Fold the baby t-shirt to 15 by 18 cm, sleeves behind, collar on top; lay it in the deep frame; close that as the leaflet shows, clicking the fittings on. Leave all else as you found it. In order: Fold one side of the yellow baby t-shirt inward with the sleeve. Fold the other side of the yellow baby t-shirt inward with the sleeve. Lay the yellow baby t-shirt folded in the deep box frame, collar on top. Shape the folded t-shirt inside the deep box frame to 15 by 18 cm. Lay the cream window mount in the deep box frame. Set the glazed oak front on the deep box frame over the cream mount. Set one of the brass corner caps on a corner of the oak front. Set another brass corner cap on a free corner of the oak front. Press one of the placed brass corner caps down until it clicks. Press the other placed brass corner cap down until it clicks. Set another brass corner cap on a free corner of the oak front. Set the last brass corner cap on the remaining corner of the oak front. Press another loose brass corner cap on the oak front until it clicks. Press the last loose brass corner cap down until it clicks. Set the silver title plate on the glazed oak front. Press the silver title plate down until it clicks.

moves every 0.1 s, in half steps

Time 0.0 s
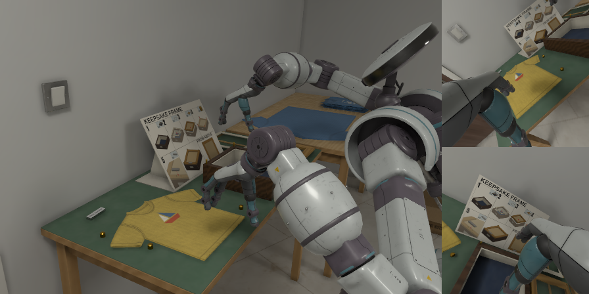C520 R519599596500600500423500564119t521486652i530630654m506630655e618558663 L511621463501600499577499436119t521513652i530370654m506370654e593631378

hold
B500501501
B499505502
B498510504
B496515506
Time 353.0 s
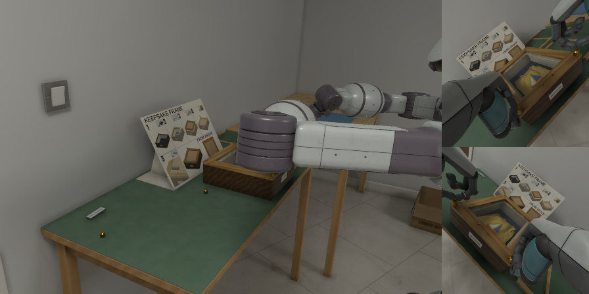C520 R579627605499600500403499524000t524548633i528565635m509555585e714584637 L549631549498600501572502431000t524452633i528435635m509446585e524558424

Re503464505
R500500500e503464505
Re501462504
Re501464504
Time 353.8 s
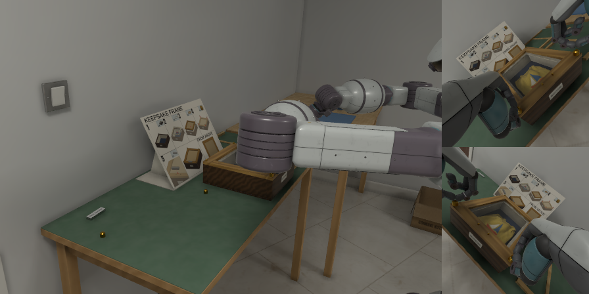C520 R579627605499600500403499524000t524548633i528565636m509555585e714574638 L549631549498600501572502431000t524452633i528435635m509446585e524558424

R471470491t500494500i499507500m500500503 L458454471499496498500t500505500i499493500m500500503
R462468485t500487500i498515500m500501504 L441452461500494497500t500512501i498485500m499499505e507472437
R461480483500498497500t500485502i498517500m500502505 L440472459500494497500t500514500i498484500m499499505
R462490485t500490501m500500503 L438486461499494498500m500500503
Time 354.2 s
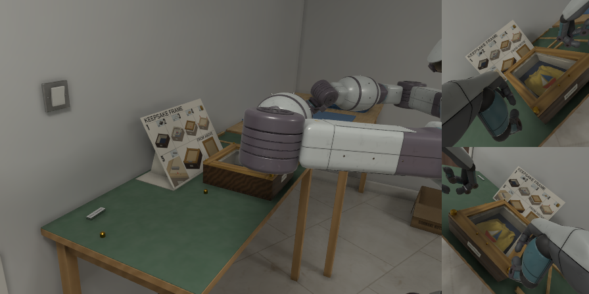C520 R573622602500600500403500524008t524538633i526578635m509555589e706574639 L539624542500600501574500433007t524462633i526423635m508445589e525554414

R462494488t500495500m500499504 L435492463499494498500t500505500i499495500m500500503
R465498488 L434496461500494500500e510496449
R465498485t500500499 L431498461500494500500m500500502
R464498484500498500500 L428496460500494500500
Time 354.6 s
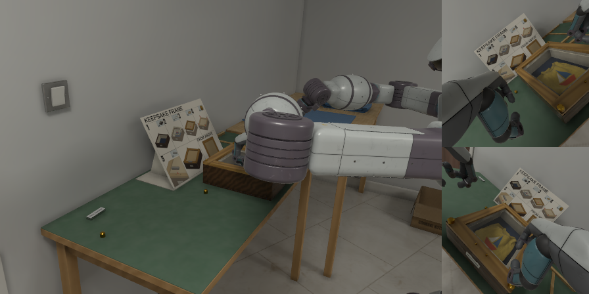C520 R565621600500600500403500523015t524533633i526583635m509554593e697574639 L525622535500600500577500436015t524466633i526418635m508445592e527553403

R464502484500498500500 L428502457500492500500
R462498485 L425498460501492502500
R462498485 L425498460500494500500e511500460
R462498485501498502500e459500497 L424498461500494500500e512496465
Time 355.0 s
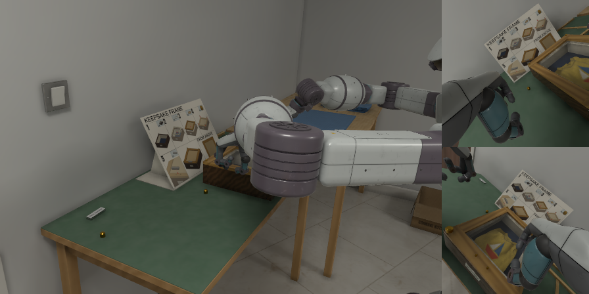C520 R558621597500600500403500522015t524534633i526583635m509554593e689575638 L511622526501600500580500440015t524466633i526418635m509445592e529555394

R463498482 L424496461500494500500
R461498483 L424498461498492501500
R460500482 L424500461
R459500480500498500500 L424502461501494502500e508502480
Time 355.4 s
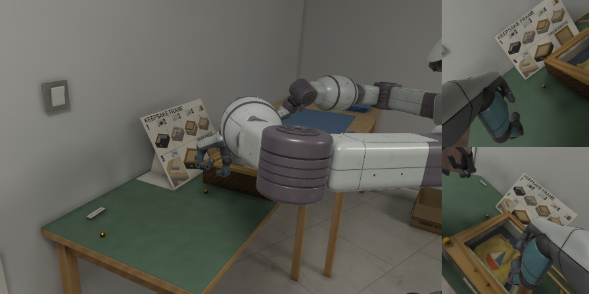C520 R551621594500600500402500521015t524534633i526583635m509554593e680576637 L497622519501600500582499443015t524466633i526418635m509445592e531556389

R459500480 L424500461501492502500e508500480
R457500477500498500500 L426498464501492502500e505502487
R455500478 L426500464500494500500e503506490
R450502474500498500500e446502486 L424504465500494500500e504504492
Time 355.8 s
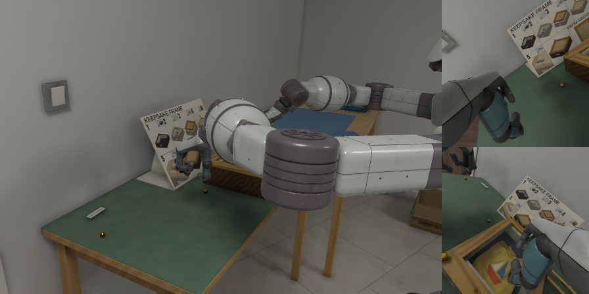C520 R541620589500600500402500520015t524534633i526583635m509554593e670576635 L480622510501600500585499448015t524466633i526418635m509445592e533556385

R446502472e445498485 L423504466500492500500e502502496
R444498469 L421504468501492502500e500502500
R445504468500498500500 L423512466501492502500e498506504
R441502465 L421512468501492502500
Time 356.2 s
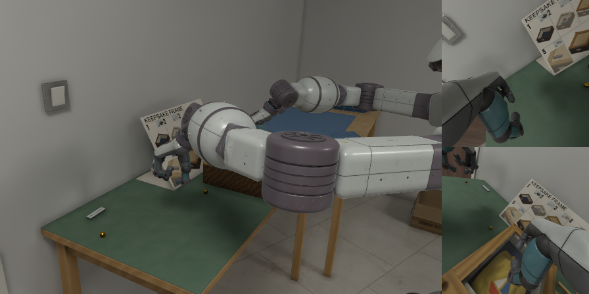C520 R530621583501600500402501519015t524534633i526583635m509554593e658576631 L464623503501600500588499452015t524466633i526418635m509445592e533557385

R440504464501498502500 L421512468500492503500
R439504462501498502500 L422516469498492501500
R440502464 L422516469500492500500
R440504464498498501500 L423520471501492502500e494504516
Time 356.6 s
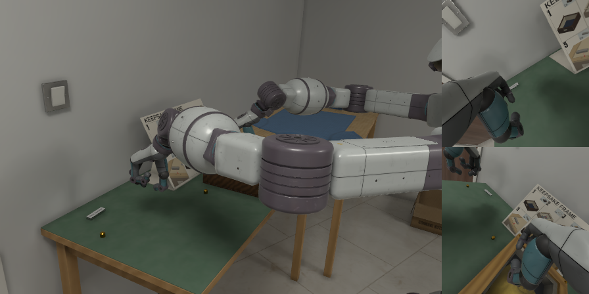C520 R518621575500600500402500518015t524534633i526583635m509554593e645577626 L448626497501600500590499457015t524466633i526418635m509445592e531559388

R441506465498496501500 L425520470501494502500
R443506467e446498469 L429520472500494503500
R445506470501498502500e448496468 L430522471500492503500
R448506471e454500469 L433526474500492503500
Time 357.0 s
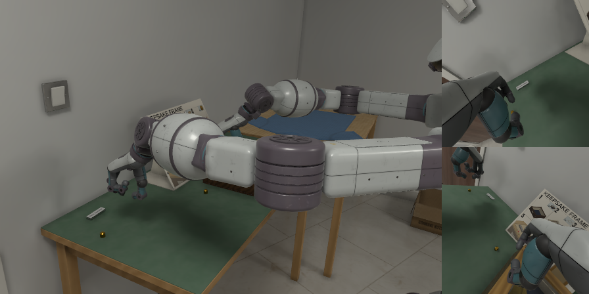C520 R506623569500600499401501516015t524534633i526583635m509554593e634577619 L433631491501600500592499461015t524466633i526418635m509445592e530560392

R452510473e455504468 L437528476500492500500
R454524476e462510470 L442540477500494500500
R456536479 L445550478501496502500
R457552481 L448564475500496503500
